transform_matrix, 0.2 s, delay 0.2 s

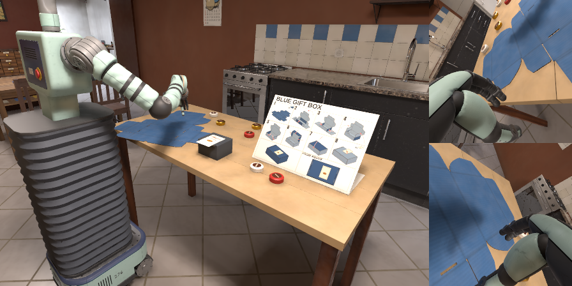R 523 -179 121, 10 -5 -99, 77 63 4, 81, tips 13 -8 104, 18 86 105, 3 87 105. L 458 287 122, 11 2 -99, -67 74 -5, 40, tips 12 -13 105, 18 -65 105, 3 -66 105. Base. Camera -391 -1217 545, 68 61 -41, 67 -74 1
right matrix: -0.628 0.772 0.096 0.523 0.772 0.633 -0.047 -0.179 -0.097 0.045 -0.994 0.121; gripper: 0.081; thumb: 0.013 -0.008 0.104; index: 0.018 0.086 0.105; middle: 0.003 0.087 0.105
left matrix: -0.739 -0.665 0.105 0.458 -0.667 0.745 0.023 0.287 -0.094 -0.053 -0.994 0.122; gripper: 0.040; thumb: 0.012 -0.013 0.105; index: 0.018 -0.065 0.105; middle: 0.003 -0.066 0.105
base: 0.000 0.000 0.000

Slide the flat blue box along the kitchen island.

right matrix: -0.740 0.662 0.120 0.491 0.671 0.739 0.063 -0.219 -0.047 0.127 -0.991 0.104; gripper: 0.045; thumb: 0.013 0.012 0.105; index: 0.018 0.067 0.105; middle: 0.003 0.067 0.105
left matrix: -0.780 -0.612 0.133 0.458 -0.623 0.779 -0.072 0.236 -0.060 -0.139 -0.989 0.105; index: 0.018 -0.066 0.105; middle: 0.004 -0.066 0.105
